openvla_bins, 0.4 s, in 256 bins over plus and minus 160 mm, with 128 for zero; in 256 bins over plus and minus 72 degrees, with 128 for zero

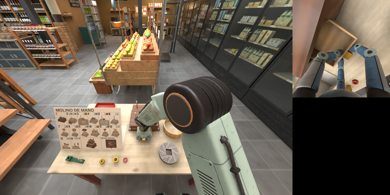R -17 281 710, -1 65 76, 2 76 -64, 23, tips 0 -2 144, 25 14 146, -25 13 147. Base. Head 0 41. Camera 717, 0 -75 -66

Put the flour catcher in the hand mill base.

128 128 128 128 128 128 84 128 110 132 138 139 128 117 140 129 128 128 128 128 128
